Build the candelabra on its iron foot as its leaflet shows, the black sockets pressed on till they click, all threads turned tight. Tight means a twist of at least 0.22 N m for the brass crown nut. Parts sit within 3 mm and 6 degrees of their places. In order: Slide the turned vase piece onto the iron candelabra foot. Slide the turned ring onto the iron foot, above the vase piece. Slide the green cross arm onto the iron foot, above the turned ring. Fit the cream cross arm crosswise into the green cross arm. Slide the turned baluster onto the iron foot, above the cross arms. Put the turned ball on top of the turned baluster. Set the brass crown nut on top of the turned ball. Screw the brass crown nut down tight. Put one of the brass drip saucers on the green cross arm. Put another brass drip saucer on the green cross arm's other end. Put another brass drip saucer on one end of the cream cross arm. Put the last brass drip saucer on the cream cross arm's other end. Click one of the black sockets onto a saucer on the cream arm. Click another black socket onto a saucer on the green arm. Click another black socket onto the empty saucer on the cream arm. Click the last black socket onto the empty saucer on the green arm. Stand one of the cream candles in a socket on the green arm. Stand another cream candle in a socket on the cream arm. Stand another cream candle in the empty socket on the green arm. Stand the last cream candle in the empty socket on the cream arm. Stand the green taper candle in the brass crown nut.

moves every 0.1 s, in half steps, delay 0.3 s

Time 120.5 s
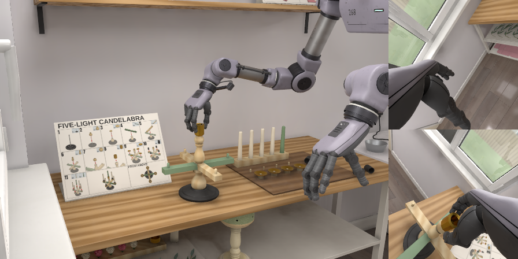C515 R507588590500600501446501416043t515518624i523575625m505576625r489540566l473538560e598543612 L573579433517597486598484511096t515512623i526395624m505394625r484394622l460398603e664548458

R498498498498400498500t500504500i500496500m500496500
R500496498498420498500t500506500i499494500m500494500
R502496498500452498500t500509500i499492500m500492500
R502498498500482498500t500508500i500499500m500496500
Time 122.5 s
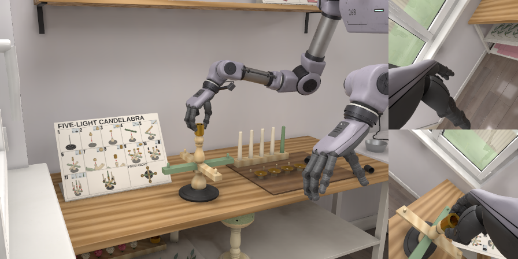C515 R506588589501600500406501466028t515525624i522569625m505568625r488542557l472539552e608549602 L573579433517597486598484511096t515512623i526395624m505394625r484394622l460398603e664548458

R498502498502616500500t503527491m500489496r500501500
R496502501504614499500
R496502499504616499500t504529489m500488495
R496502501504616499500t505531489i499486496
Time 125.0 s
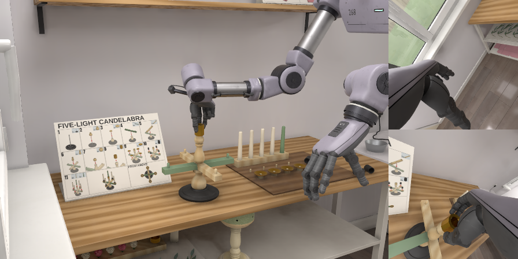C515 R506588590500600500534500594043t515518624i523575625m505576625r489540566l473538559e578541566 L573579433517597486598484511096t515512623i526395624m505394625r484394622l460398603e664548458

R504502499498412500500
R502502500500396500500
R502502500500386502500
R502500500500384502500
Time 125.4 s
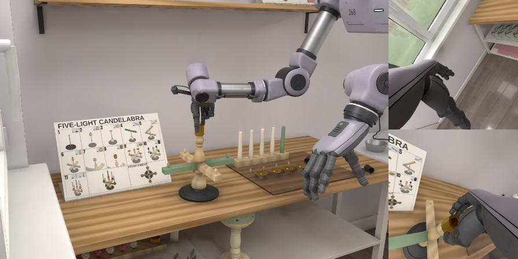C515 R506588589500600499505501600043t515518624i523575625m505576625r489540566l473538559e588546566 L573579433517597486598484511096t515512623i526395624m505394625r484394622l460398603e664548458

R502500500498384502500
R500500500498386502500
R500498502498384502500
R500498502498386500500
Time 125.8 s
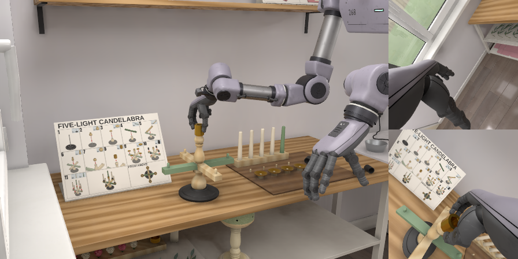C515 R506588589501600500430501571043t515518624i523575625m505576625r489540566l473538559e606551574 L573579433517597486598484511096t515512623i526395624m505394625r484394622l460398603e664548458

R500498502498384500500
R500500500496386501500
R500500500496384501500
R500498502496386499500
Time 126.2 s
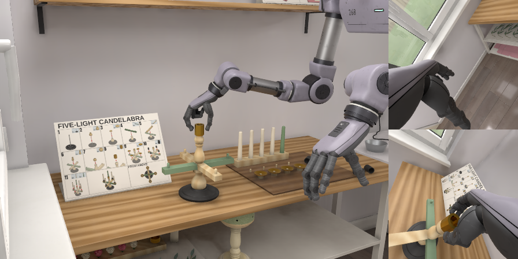C515 R506588590501600501400501494043t515518624i523575625m505576625r489540566l473538559e610551596 L573579433517597486598484511096t515512623i526395624m505394625r484394622l460398603e664548458

R500496502496384499500
R500496502498386498500
R498498500498386498500
R498498500498388498500t500501500i500499500m500499500
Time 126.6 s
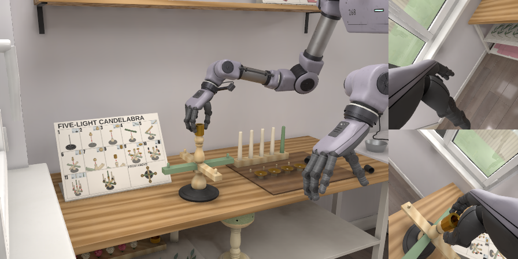C515 R507588590500600502438501422043t515518624i523575625m505576625r489540566l473538559e598543612 L573579433517597486598484511096t515512623i526395624m505394625r484394622l460398603e664548458

R498496498497400496500t500505500i500495500m500496500
R500496498497420496500t500506500i499494500m500494500
R500496498500454498500t500509500i499495500m500492500
Rt500503500i500501500m500496500
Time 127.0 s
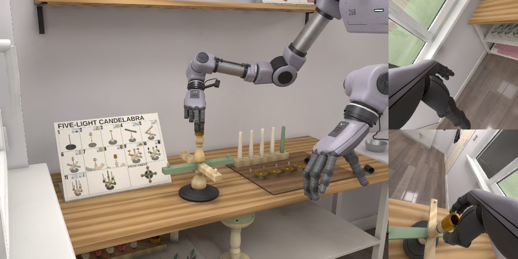C515 R506588590499600501515501401042t515518624i523575625m505575625r489540566l473538559e577537605 L573579433517597486598484511096t515512623i526395624m505394625r484394622l460398603e664548458

R502500502502498498500t500503500i500501500
Rt502512497i499491498m500494498r500500499l500500499
Rt503527491i499483496m500487495r500500497l500500497
R502500502500504500500t503527491m500486495
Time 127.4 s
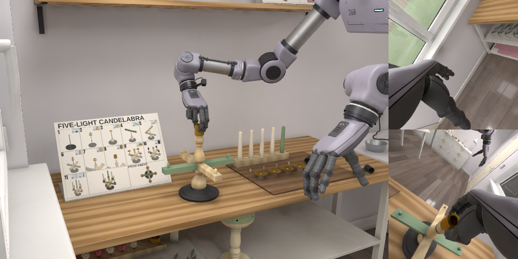C515 R506588590499600500542500409031t515524624i523572626m505569625r489540566l473538559e571535601 L573579433517597486598484511096t515512623i526395624m505394625r484394622l460398603e664548458

R500500502500530500500t504530489i499483496m500485494r500500497
R500502502500560500500t505534486i499481494m500483493r500500497l500500498
R502502502500588500500t506537484i498479494m500481492l500500498
R502502500500608500500t506536484i498479493r500500497l500500498
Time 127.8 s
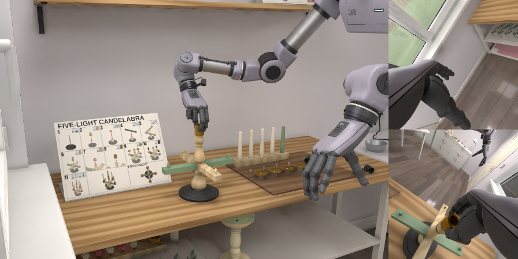C515 R506588590500600500539500408027t514526624i523570625m505568625r489540563l473538557e574536602 L573579433517597486598484511096t515512623i526395624m505394625r484394622l460398603e664548458

R502502500500614500500t505535485i498480494m500482493l500501498
R502502500500616500500t505533486i498481494m500483493r500501497l500501498
R500502498500614502500t505531488i499482495m500484494r500501497l500501498
R500502498500618502500t505528489i499484495m500486494l500501498
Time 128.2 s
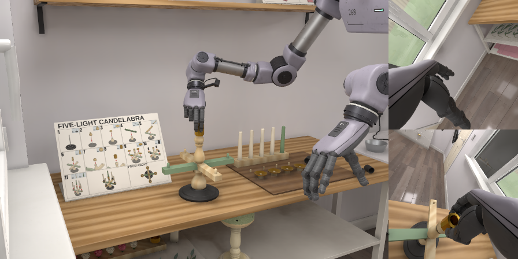C515 R506588590501600501473501404027t514527624i523570625m505568625r489540560l473538554e592541612 L573579433517597486598484511096t515512623i526395624m505394625r484394622l460398603e664548458

R500502498500618502500t505527490i499485496m500487495r500501498
R498502498500618502500t504526491i499486496m500488495l500501499
R498502498502616502500r500502499
R498502498502618502500
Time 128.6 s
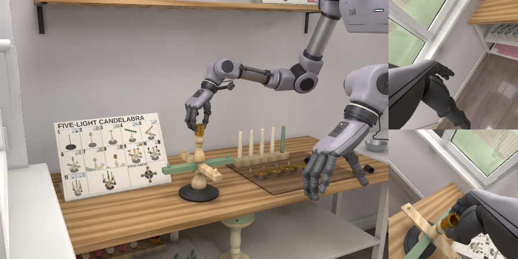C515 R507588590501600500410501456027t514526624i522569625m505567624r488541557l472540552e608549603 L573579433517597486598484511096t515512623i526395624m505394625r484394622l460398603e664548458

R498502498502616500500t504528490
R496500499504614499500t504529489i499486496
R496500499504614499500t504532488i499485496m500487495
R496500499502616500500t505534487i499484496m500486495
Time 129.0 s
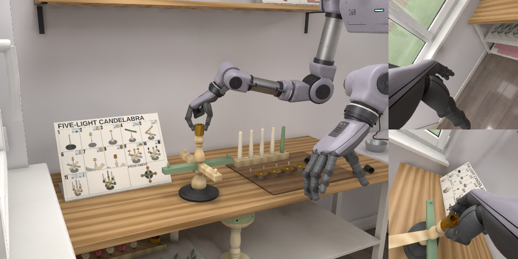C515 R507588589500600499408501538027t514526624i522569625m505567624r488543555l472540551e608552579 L573579433517597486598484511096t515512623i526395624m505394625r484394622l460398603e664548458

R496500501502616500500t506534486i499484495
R496500501504614499500
R496500501504602499500t507533487
R496498503502582498500t505525492i499488497m500489496
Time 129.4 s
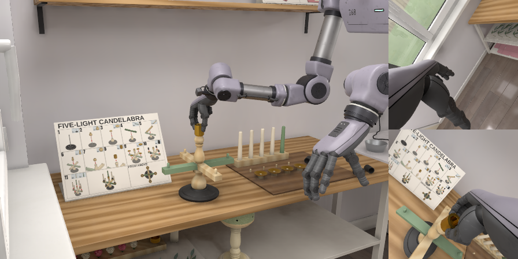C515 R506588589500600498466501594027t513526624i522568625m505567624r488543555l472540551e594548567 L573579433517597486598484511096t515512623i526395624m505394625r484394622l460398603e664548458

R496498503500548498500t502508498i500496499m500496499
Rt500499500i500501500m500500499
Rm500500499
Rt501500500i500501500m500501500
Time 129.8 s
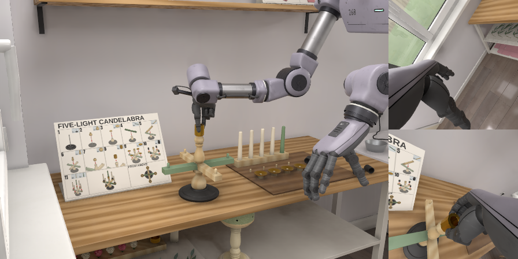C515 R506588589500600500531500595027t513526624i522569625m505567625r488543555l472540551e579542566 L573579433517597486598484511096t515512623i526395624m505394625r484394622l460398603e664548458

Rt501500500i500501500
Rt501498500i500503500m500503500
Rt501494500i501506500m500506500r500499503l500499502
Rt502494500i500504500m500507500r500497506l500499504
Rt502497500m500503500r500497506l500499504
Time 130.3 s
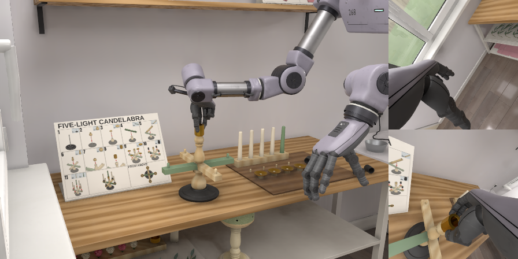C515 R506588590500600500534500594032t513523624i523571625m505570625r488543555l472540551e579541566 L573579433517597486598484511096t515512623i526395624m505394625r484394622l460398603e664548458

Rr500498506l500499505
Rm500499500r500500505l500499504
Rl500499503
Rr500500502l500499502
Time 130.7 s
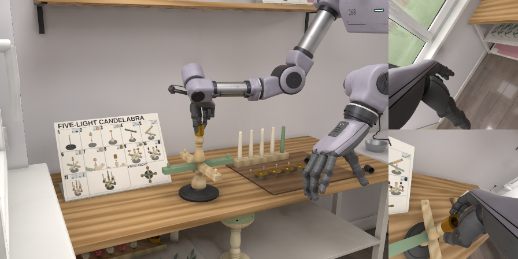C515 R506588590500600500534500594043t515517624i523575625m505576625r489540561l473539555e578541566 L573579433517597486598484511096t515512623i526395624m505394625r484394622l460398603e664548458

hold
R500500500500496500500
R500502500500470500500
R500502498500440500500
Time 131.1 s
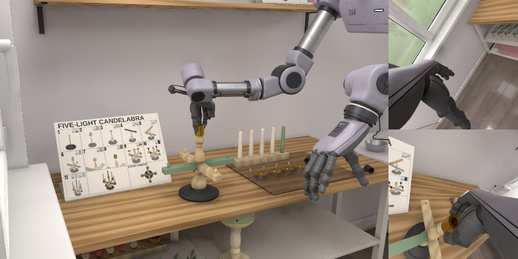C515 R506588590500600500534500594042t515518624i523575625m505575625r489540566l473538559e578541566 L573579433517597486598484511096t515512623i526395624m505394625r484394622l460398603e664548458

R504502497500412500500
R502502500500396502500
R502502500498388502500
R502500500498384502500
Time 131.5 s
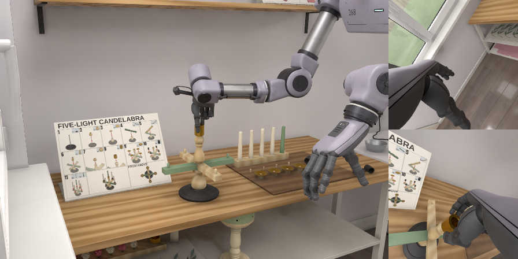C515 R506588589501600500494500600042t515518624i523575625m505575625r489540566l473537559e588546566 L573579433517597486598484511096t515512623i526395624m505394625r484394622l460398603e664548458

R502498502500382502500
R502500502500382502500
R500500502498384502500
R500498500498386500500
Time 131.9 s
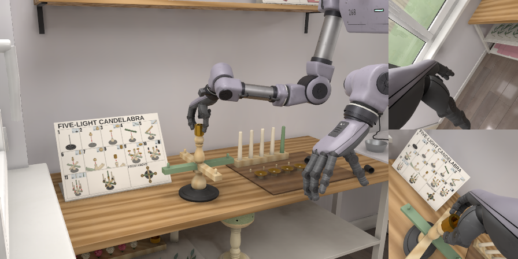C515 R506588589501600500423501564042t515518624i523575625m505575625r489540566l473537559e606551574 L573579433517597486598484511096t515512623i526395624m505394625r484394622l460398603e664548458

R500498500498386500500
R500498500496382501500
R502498502496384501500
R500498502496384501500
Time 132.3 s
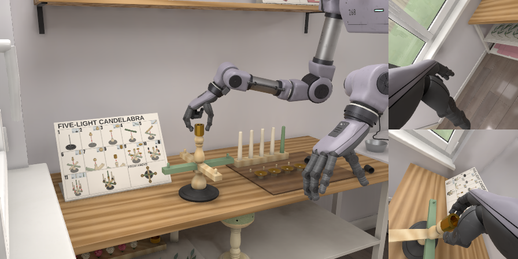C515 R506588589501600501401501484042t515518624i523575625m505575625r489540566l473537559e610551595 L573579433517597486598484511096t515512623i526395624m505394625r484394622l460398603e664548458

R500498502496384499500
R498496502498386498500
R498496500498386498500
R500498498498386498500t500501500i500499500m500499500
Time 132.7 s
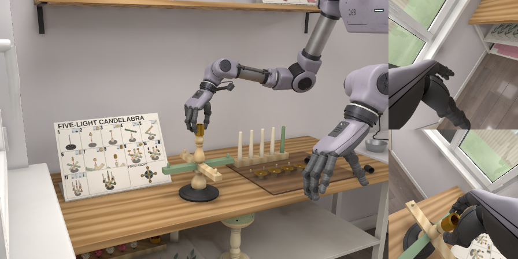C515 R507589590500600501447501415042t515518624i523575625m505575625r489540566l473537559e598543612 L573579433517597486598484511096t515512623i526395624m505394625r484394622l460398603e664548458

R500496498498400498500t500505500i500496500m500496500
R500496498497418496500t500506500i499494500m500494500
R500498500499454496500t500509500i499492500m500492500
Rt500505500i500495500m500496500
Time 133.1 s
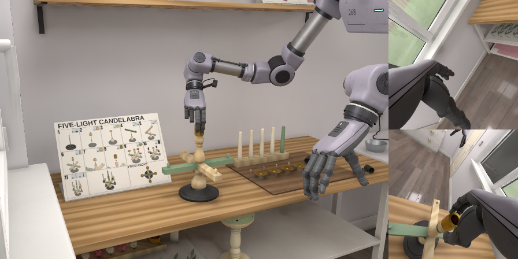C515 R506588590499600500523501403040t515519624i523574625m505574625r489540566l473537559e577537605 L573579433517597486598484511096t515512623i526395624m505394625r484394622l460398603e664548458

Rt500499500i500501500m500502500
Rt501512497i499492498m500494498r500500499l500500499
Rt503528491i499484496m500486495r500500497l500500497
R500500500500504500500t504538484i498478493m500480492
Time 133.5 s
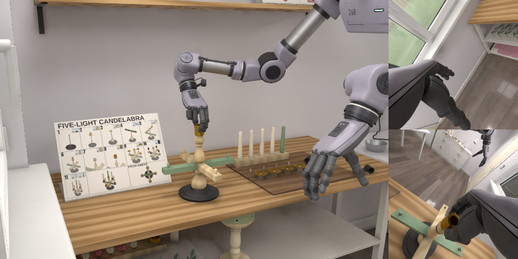C515 R506588590500600500542500409032t515524624i523571626m505570625r489540566l473537559e571535600 L573579433517597486598484511096t515512623i526395624m505394625r484394622l460398603e664548458

R500500500500530500500r500500497l500500497
R500500500500560500500t505538483i498478493m500480492r500500497l500500498
R500500500500588500500l500500498
R500502500500606502500t506537484r500500497l500500498
R500502500500614502500t505534486i498480494m500482493l500501498
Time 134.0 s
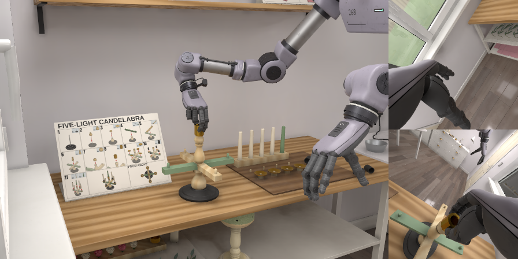C515 R506588590500600500528500404027t514527624i522569625m505568625r489540562l473537556e577537605 L573579433517597486598484511096t515512623i526395624m505394625r484394622l460398603e664548458

R500502500500614500500t504531488i499482494m500483493r500501497l500501498
R498502500500616500500t504529489i499483495m500485494l500501498
R498502498500616502500t504526491i499485496m500486495r500501498
R498502500502614502500t503525492m500487496r500501498l500501499
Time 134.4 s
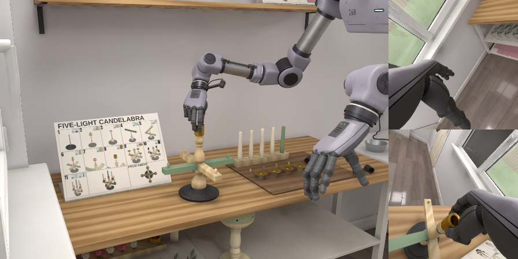C515 R507588590501600500454501411027t515527624i522569625m505568625r489540559l473538553e597543612 L573579433517597486598484511096t515512623i526395624m505394625r484394622l460398603e664548458

R498502500502616502500t503525492i499486496m500488496
R498502500502616502500i499487496r500501499l500501499
R498502500504614499500t503525492m500489496r500501500l500501499
R498502500504616499500t503527491i499487496m500488496r500501500
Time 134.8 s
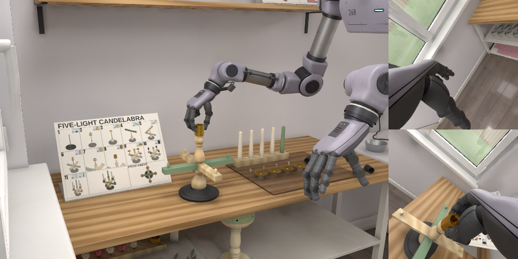C515 R506588589501600499403501476027t515525624i522568625m505567625r488542556l472539552e610550596 L573579433517597486598484511096t515512623i526395624m505394625r484394622l460398603e664548458

R498502500504616499500t503530489i499485496m500487495
R498502500504614499500t503531489
R496500501504618499500
R498500500502614498500
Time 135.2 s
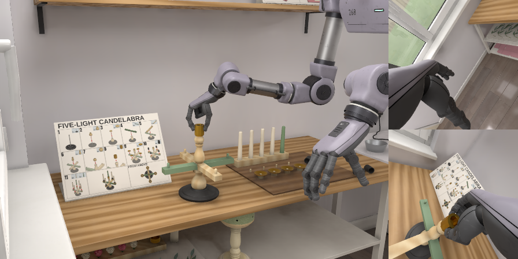C515 R506588589500600499417501556027t515525624i522568625m505567625r488543556l472540551e606552574 L573579432517597485598484511096t515512623i526395624m505394625r484394622l460398603e664548458

R498500500502612498500t505530489i499486496
R498500500502598498500t506529490i499487496
R498500500502580498500t505522494i499490498m500490497
R498498500502546498500t502507499i500497499m500496499
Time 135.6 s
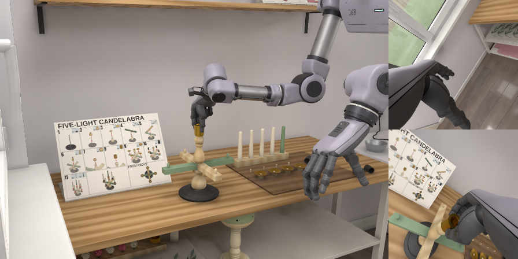C515 R506588589499600499487501599027t513525624i522567625m505567625r488543556l472540551e589546566 L573579433517597486598484511096t515512623i526395624m505394625r484394622l460398603e664548458

R498498500502518498500t500499500i500500499m500499500
Ri500501500m500500499
R498500500t500500499m500501500
Rt501500500
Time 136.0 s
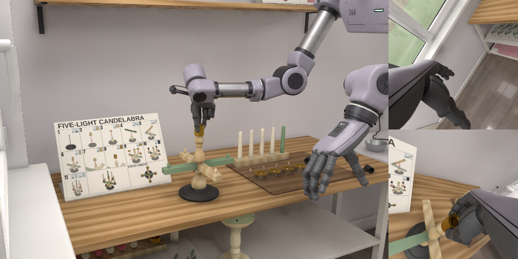C515 R506588590499600500534500594029t513524624i522568625m505568625r488543556l472540551e579541566 L573579433517597486598484511096t515512623i526395624m505394625r484394622l460398603e664548458

Rt500498500i500503500m500503500
Rt501494500i501506500m500507500r500499503l500499502
Rt502495500m500507499r500499505l500499504
Rt502497500m500503500r500499505l500499505
Rr500499505l500499505
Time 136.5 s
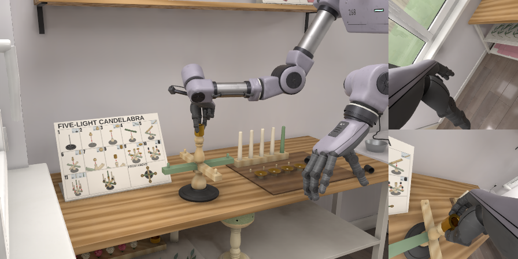C515 R506588590500600500534500594034t513522624i523571626m505571625r488543556l472540551e578541566 L573579433517597486598484511096t515512623i526395624m505394625r484394622l460398603e664548458

Rr500499505l500499504
Rt500501500r500499504l500499503
Rl500499502
hold
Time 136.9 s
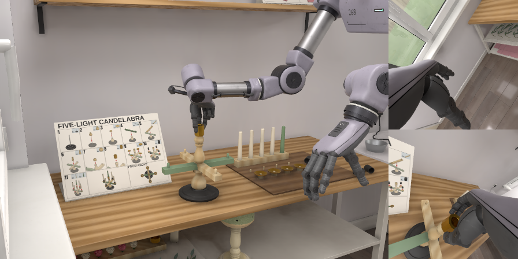C515 R506588590500600500534500594043t515518624i523575626m505576625r489541563l473539557e578541566 L573579433517597486598484511096t515512623i526395624m505394625r484394622l460398603e664548458

R500500500500494500500
R502500500500470500500
R502500500500440500500
R504502499498412500500
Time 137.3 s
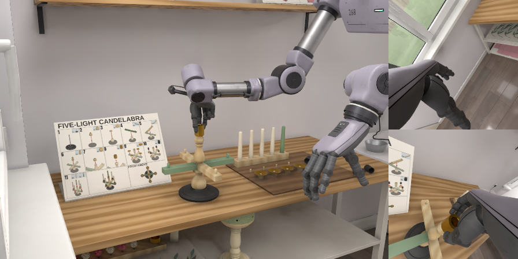C515 R506588590500600500534500594042t515518624i523575626m505576625r489540566l473537559e579541566 L573579433517597486598484511096t515512623i526395624m505394625r484394622l460398603e664548458

R502502498498394500500
R502502500500386500500
R502500500500386502500
R500500502498382502500
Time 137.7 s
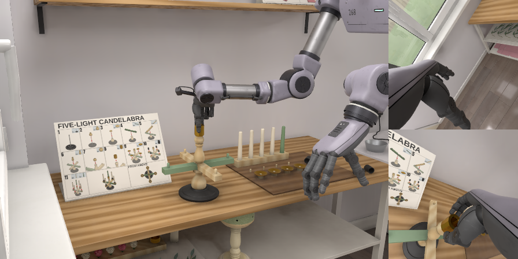C515 R506588589500600499485501599042t515518624i523575626m505576625r489540566l473537559e594548567 L573579433517597486598484511096t515512623i526395624m505394625r484394622l460398603e664548458

R502500502498386502500
R500498500498386502500
R500500500498384502500
R500500502498384500500
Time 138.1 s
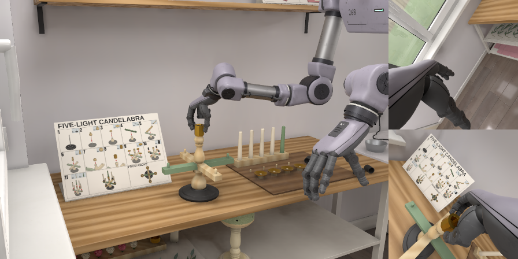C515 R506589589501600500416501555042t515518624i523575626m505576625r489540566l473537559e608552578 L573579433517597486598484511096t515512623i526395624m505394625r484394622l460398603e664548458

R502500500496384501500
R500498500496384501500
R500498502496384499500
R500496502498384498500
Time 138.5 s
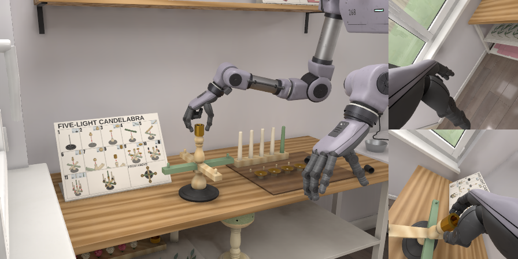C515 R506589589500600502403501474042t515518624i523575626m505576625r489540566l473537559e609549601 L573579433517597486598484511096t515512623i526395624m505394625r484394622l460398603e664548458

R498496502498382498500
R498498500496382499500
R498496500495386497500t500501500i500498500m500498500
R500496500497402496500t500504500i499494500m500495500
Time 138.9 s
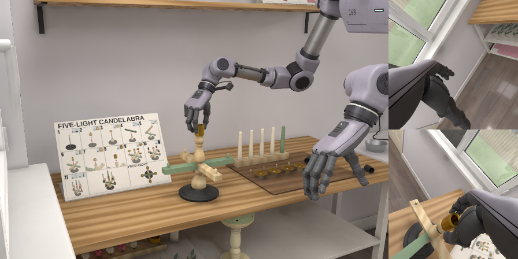C515 R507589590499600502455501411042t515518624i523575626m505576625r489540566l473537559e593542612 L573579433517597486598484511096t515512623i526395624m505394625r484394622l460398603e664548458

R500496498500420498500t500506500m500494500
R502498498500454498500t500508500i499494500m500495500
R500498500t500503501i500500499m500495500
Rt500498500m500495500
